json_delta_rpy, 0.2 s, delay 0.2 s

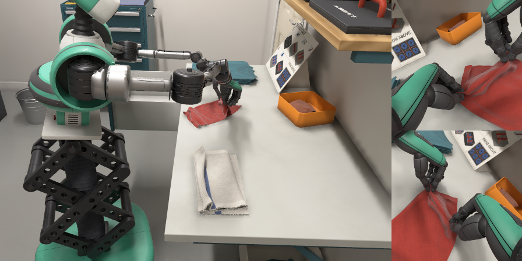R 606 87 863, -7 9 -99, 89 45 -2, 0, tips 15 40 124, 22 50 126, 5 50 123, -13 47 122, -28 49 110. L 632 211 827, 3 -32 -95, -95 29 -12, 0, tips 16 -38 125, 22 -50 126, 4 -49 125, -12 -47 121, -28 -49 109. Base. Camera 105 -1181 1520, 24 83 -51, 96 -26 2

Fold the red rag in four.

{"right": {"position": {"x": 0.2, "y": 0.3, "z": -0.4}}, "left": {"position": {"x": 0.1, "y": -0.6, "z": 0.3}}}
